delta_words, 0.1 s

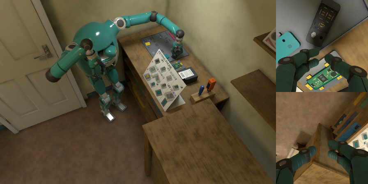R -275 1039 880, 20 97 -16, 50 4 87, 22, tips 0 -20 145, 12 19 146, -12 19 147. L 316 1381 1405, -1 100 1, 96 1 -27, 10, tips 0 14 145, 12 -14 146, -12 -13 146. Base. Camera 2275, -2 82 58, 100 3 0

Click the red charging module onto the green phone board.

R right 0 open 1t500500500i500499500m500500500 L right 6 down 1 away 40 tipaway 1 ccw 21 close 1t500500500i500501500m500500500 B500500500
